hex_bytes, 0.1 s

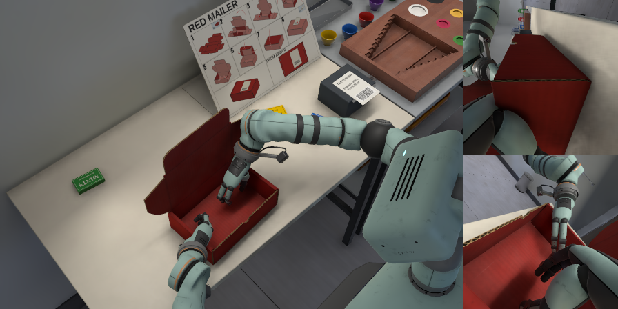R -6 1079 679, -1 100 0, -69 -1 -72, 38, tips 13 15 105, 18 65 105, 4 65 105. L -113 1091 578, -45 73 52, -59 20 -78, 59, tips 16 2 103, 18 -70 105, 4 -70 105. Base. Camera 1116, -1 80 60, 100 1 0

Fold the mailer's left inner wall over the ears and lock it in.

80C7EA7037F17E389674B7FF7D48018008368008008307FF7E27F27E48008008004CA8057E580C800800800800800800800800800
